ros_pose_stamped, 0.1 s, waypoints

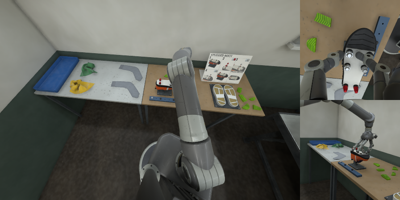R 706 259 178, 0 0 -100, -90 -44 0, 29, tips 0 -27 176, 30 126 155, 0 25 178, -30 126 155. Camera 0 187 934, 44 23 -87, 45 -89 0
pose: {position: {x: 0.7064, y: 0.2588, z: 0.1777}, orientation: {x: 0.849, y: -0.528, z: 0.000, w: 0.001}}
gripper: {position: 0.0289}
thumb: {thumb_x: 0.0000, thumb_y: -0.0275, thumb_z: 0.1757}
index: {index_x: 0.0303, index_y: 0.1265, index_z: 0.1550}
middle: {middle_x: 0.0000, middle_y: 0.0247, middle_z: 0.1777}
ring: {ring_x: -0.0303, ring_y: 0.1262, ring_z: 0.1551}

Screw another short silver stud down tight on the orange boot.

pose: {position: {x: 0.7069, y: 0.2586, z: 0.1777}, orientation: {x: 0.936, y: -0.352, z: 0.000, w: 0.001}}
gripper: {position: 0.0283}
thumb: {thumb_x: 0.0000, thumb_y: -0.0271, thumb_z: 0.1759}
middle: {middle_x: 0.0000, middle_y: 0.0244, middle_z: 0.1778}
